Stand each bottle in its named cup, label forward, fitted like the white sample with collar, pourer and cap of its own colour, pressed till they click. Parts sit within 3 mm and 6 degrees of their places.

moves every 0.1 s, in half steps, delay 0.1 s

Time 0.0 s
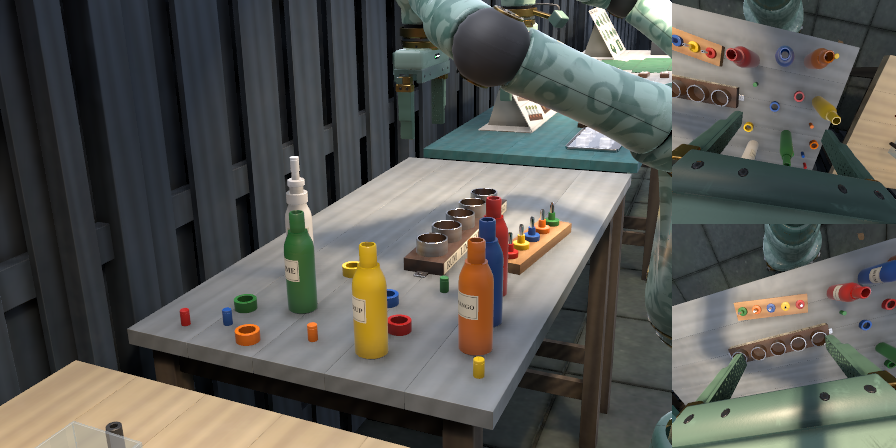C519 R584568625500600500450500414110e647526658 L531570556500600499450499413110e545530487

hold
R503494499 L503494499e504488500
R503480499e504478495 L503480499e512468497
R504462497e507460490 L504462497e519446498
R504448497e508450488 L505448498e521438499
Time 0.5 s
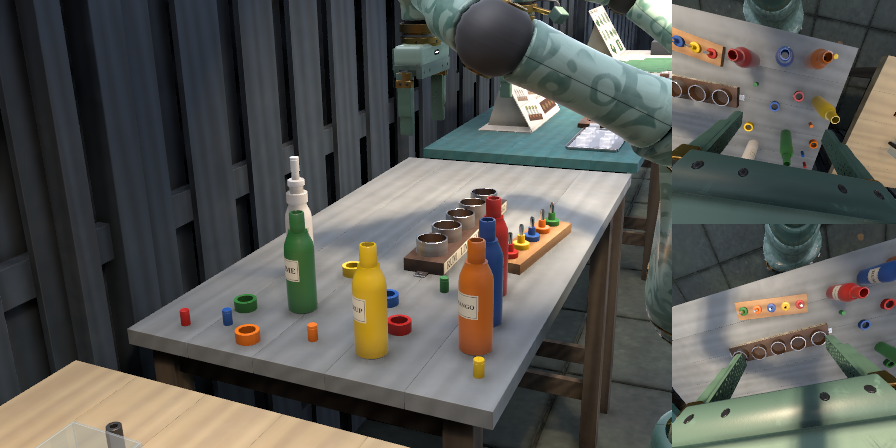C519 R584564625500600499450500414110e648522657 L532566556500600499450499413110e547523487

R503444499e508446488 L503444499e519438502
R500448500e508448488 L500446500e517442502
R500456500e504454491 L500456500e513450502
R500458500e504456491 L500458500e511452501
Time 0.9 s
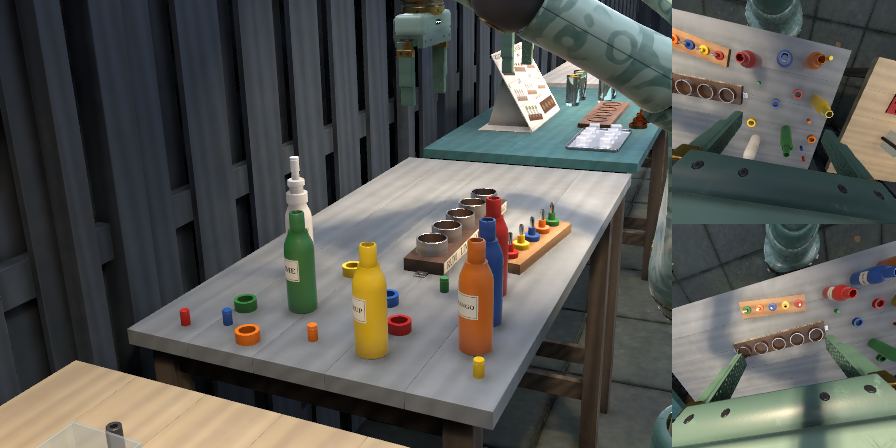C519 R585554625500600499450499414110e649513655 L532556556500600499450499413110e550514487

R500458500e504454491 L500460500e510454503
R500466500e504458493 L500464500e508458502
R500480500e501470498 L499478502e504468500
hold
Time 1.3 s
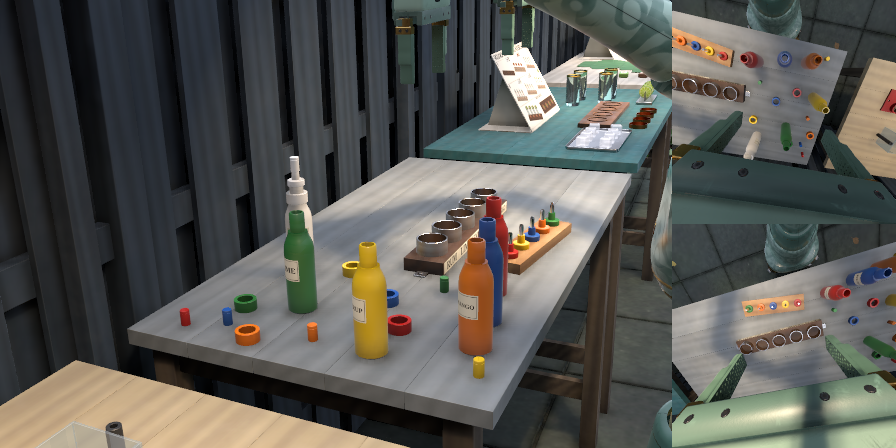C519 R585547625500600499450500414110e650504653 L532548556500600499450499413110e552504488

hold
R500500500
hold
hold
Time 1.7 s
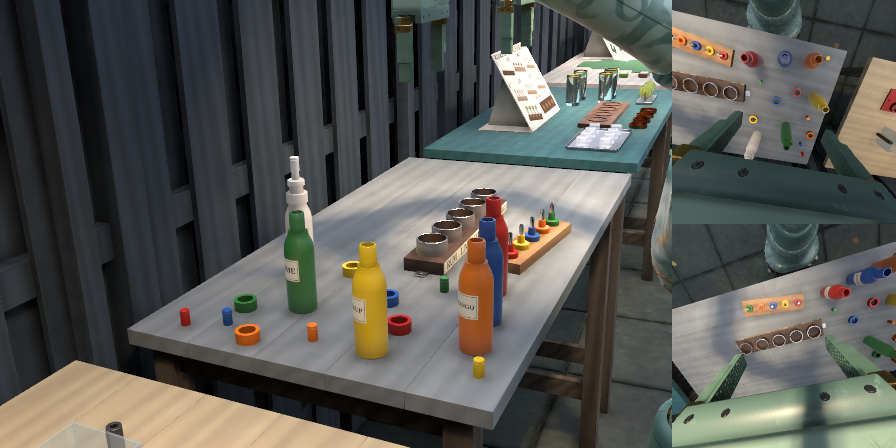C519 R584547625500600499450500414110e650502653 L531548556500600499450499413110e552502488

R499504493500498500460 L503504495502500501460
R495514487500498500460 L502512492502498501460
R489528472500494500460 L500526482502494501460
R484540459500492500484 L501538476503492504474
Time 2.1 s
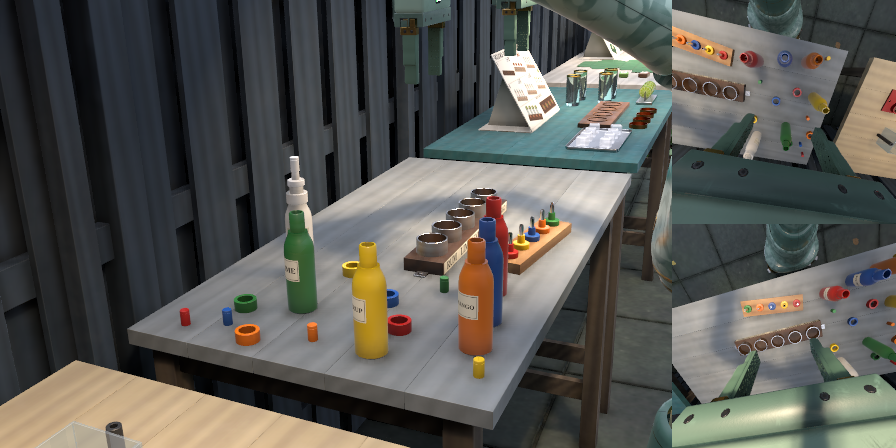C519 R583550622500600500451500413058e648504653 L532551554499600500452500412070e552504485

R480554446500490500500 L501552465505490504500
R477566438500488500500 L502562459504488506500
R475572432500486500500 L503570453504486506500
R474574430499484502500 L501574452503484508500
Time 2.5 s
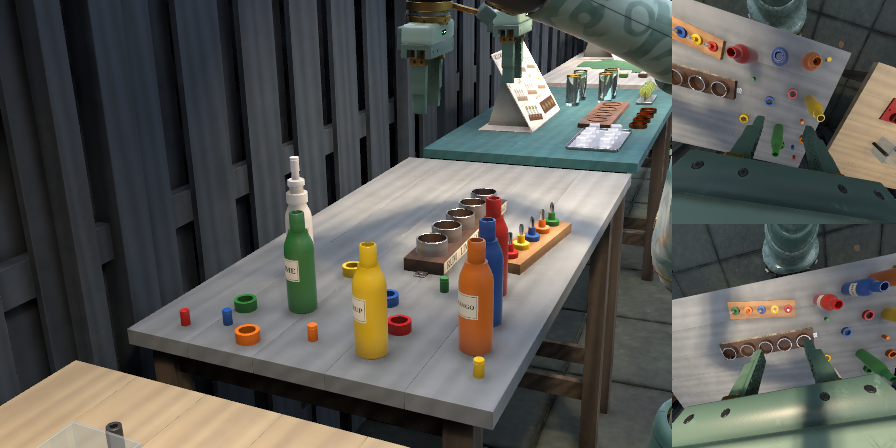C519 R579561611501600500458500409054e641508651 L532562548496600502458500409054e550508477

R472572429499484502500 L502578450503484508500
R474574430499486502500 L502578450503486508500
R474574430499486502500 L504576451504486506500
R472574431499486502500 L504576451503484508500
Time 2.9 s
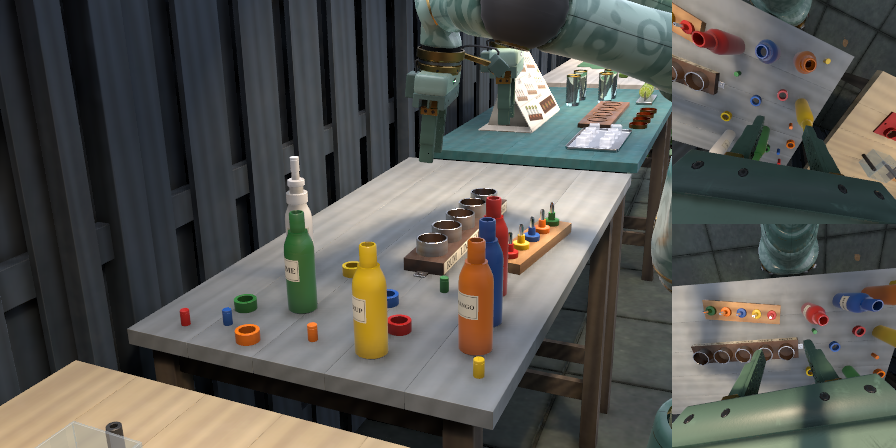C519 R573577597500600500468500405054e628515645 L532578537490599504468500405054e549517465

R472572431499486502500 L502576450503484508500
R473572431499486502500 L502574450501486507500
R478570440499486502500 L503564457501488507500
R482564451499490502500 L501554465502490505500
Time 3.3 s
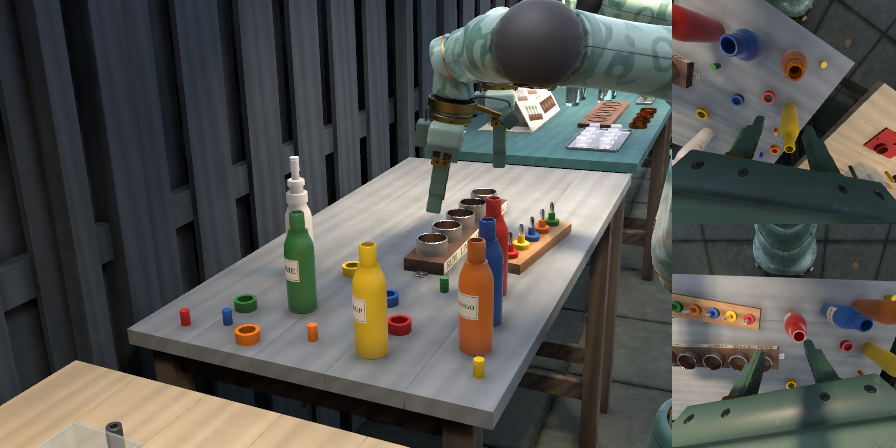C519 R567593582500600500478500402054e617524635 L533594527484599503479500402054e551526455

R488548470499494502500 L502538477500492504500
R494532486 L503524484
R497516496
hold
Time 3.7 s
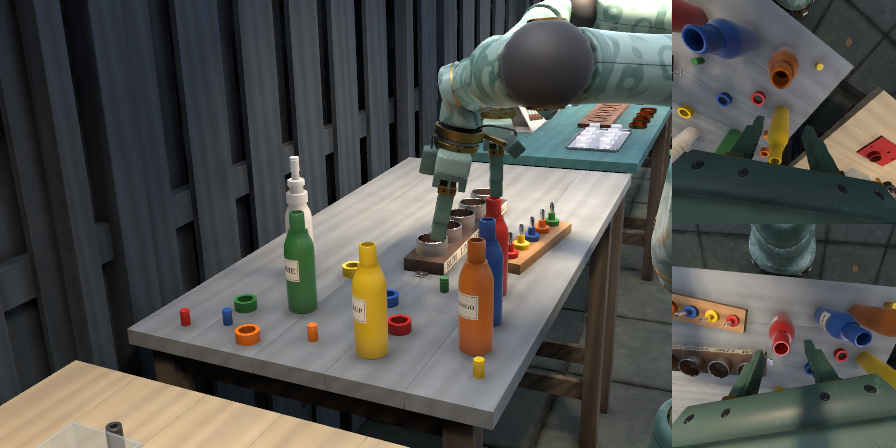C519 R565602577500600500482500402054e612531629 L533602522481598503484500401054e552531451

hold
hold
L500500500
hold
R502498501
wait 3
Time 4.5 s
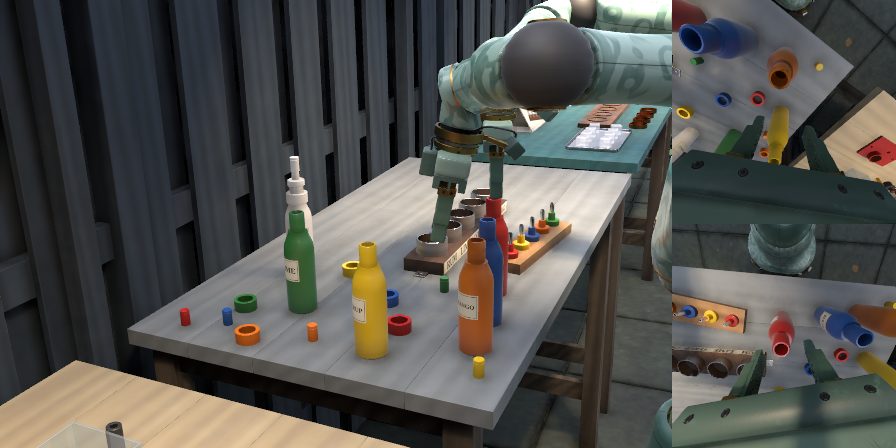C519 R565602577500600500482500402054e612532629 L533602522481598503483500401054e552531451

R498510504
R498524508
R499538506
R500540504
R500534500
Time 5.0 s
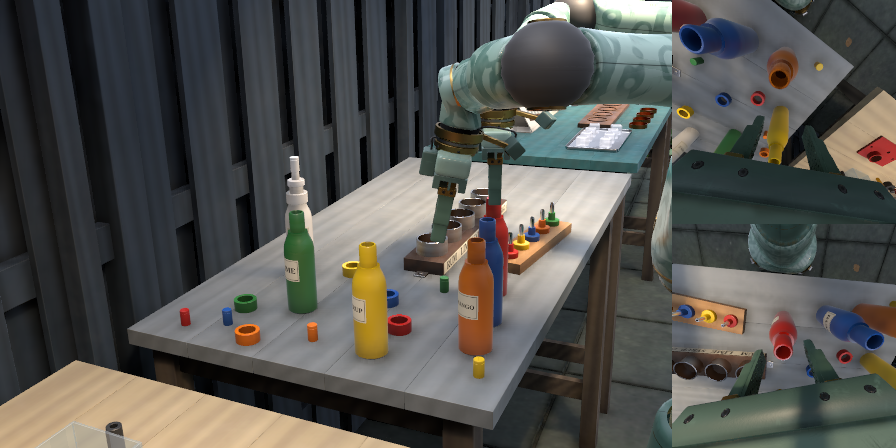C519 R564607578500600500482500402054e612534630 L533602522481598503483500401054e552531451

R500522500
hold
R502502501
hold
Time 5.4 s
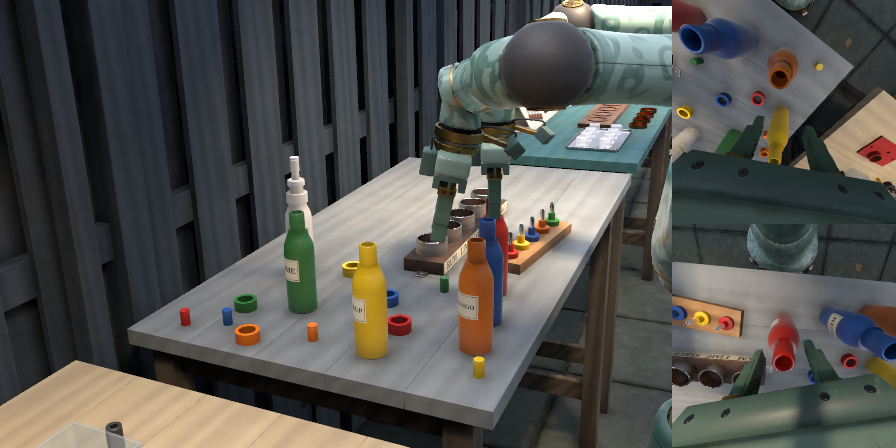C519 R564612578500600500482500402054e611538629 L533602522481598503483500401054e552531451

hold
R500500500500500500460
R500500500500500500460
R500498500500500500461
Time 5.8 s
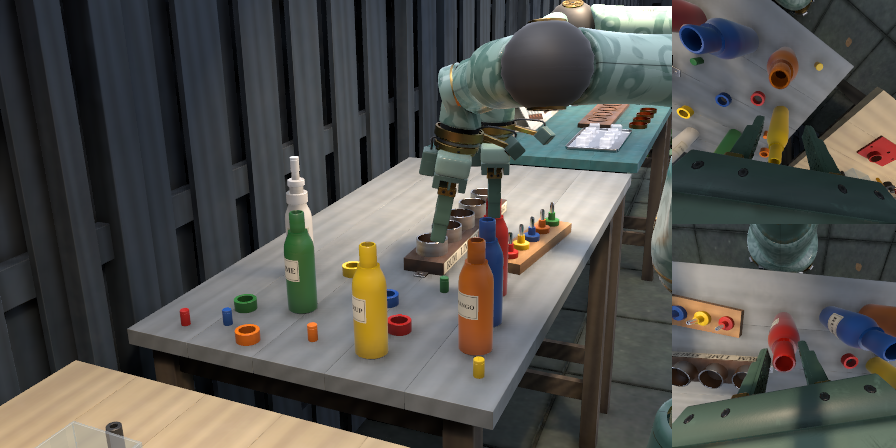C519 R564612578500600500482500402027e611538629 L533602522481598503483500401054e552531451

hold
L502498501502498501500
R503488499 L504498502
R502474501 L505498503500498500500
R501456512500504500500 L508496506500498500500
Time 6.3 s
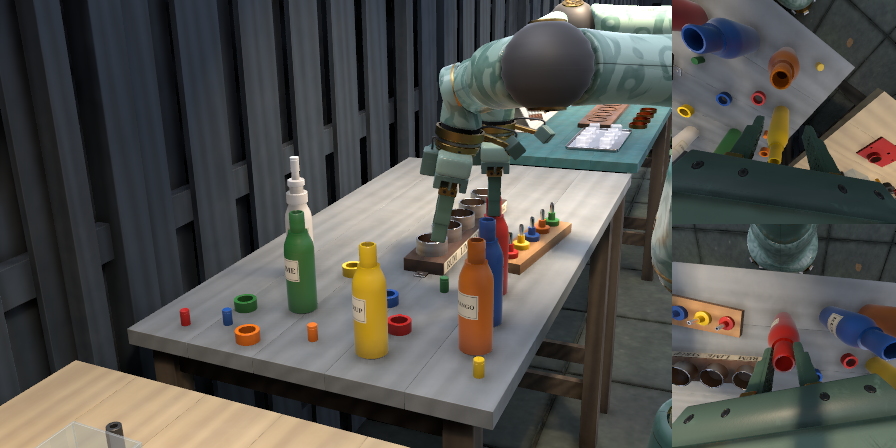C519 R564611578500600500482500402027e611537629 L533602522481598503484500401054e552531451

R503444526500510500500 L512494512500496500500
R504450551500522500500 L518492518500492500500
R508464575500532500500 L521490521500490500500
R509472591500538500500e543494559 L524490527500490500500
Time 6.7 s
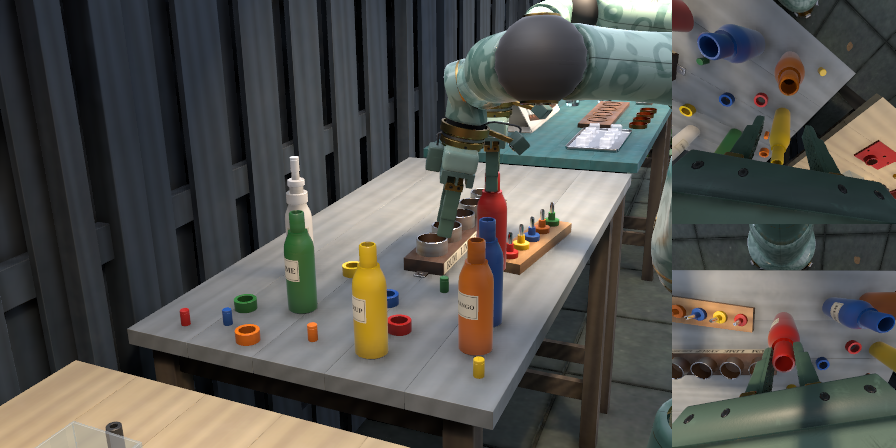C519 R565601588500600500468500405027e617530636 L537600526481598502489500401054e550529454

R509472596500540500500e544490555 L529490532500488500500
R509472596500540500500e543486548 L533492536500486500500
R506472597502540501500e543484543 L537494538500484500500
R509474596502540501500e544490542 L540498542501484498500
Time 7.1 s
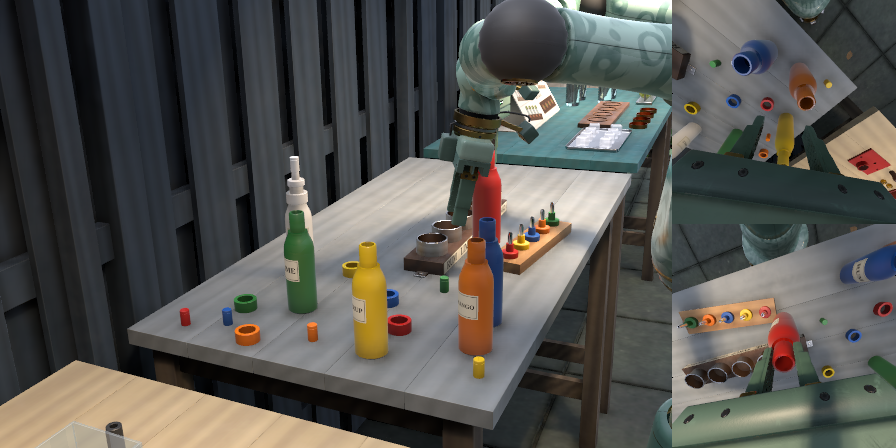C519 R567595608499600500442500419027e626528647 L543599533480598500500500400054e547524464

R509476596500540500500 L542500543501484498500
R506478597500540500500 L539498543500484500500
R507486595500540500500 L538498541500484500500
R507492595500540500500 L534502535501486498500
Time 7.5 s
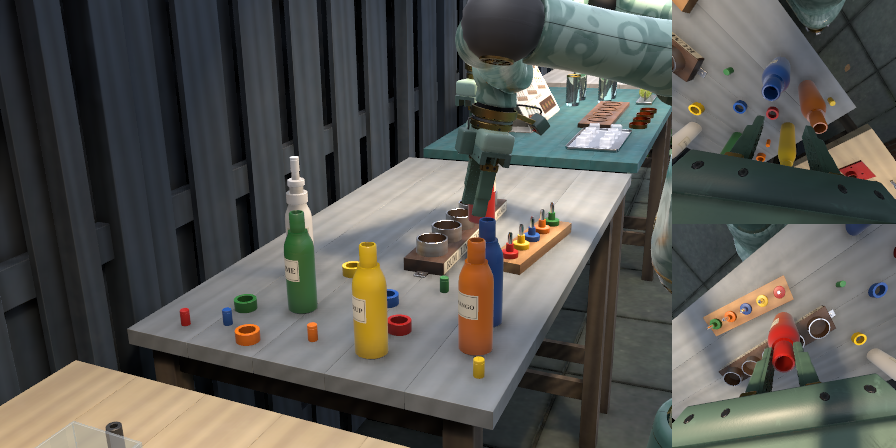C519 R568592626500600500423500436027e633527653 L550599541480598498510500401054e546521474

R509496596500540500500 L528504529501488498500
R509496596503542499500 L521508521500492500500
R507498595503542499500 L517512515500494500500
R507496595502540501500 L512512508
